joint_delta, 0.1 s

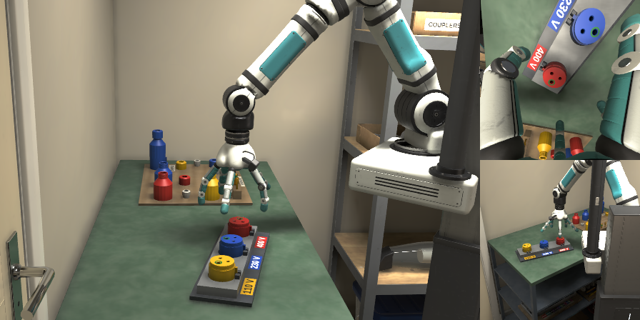R joints -44 26 113 1 41 39, 411 342 122, -1 1 -100, 100 7 -1, 148, tips 0 -82 147, 113 -37 129, 48 66 147, -48 66 147, -112 -36 131. Torso joints 728. Base. Camera -265 1391 581, 51 -81 -27, -84 -55 4

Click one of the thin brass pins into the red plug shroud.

R570487518494494395483t500508500i500500500m494492499r506492499l499499499 B500500500
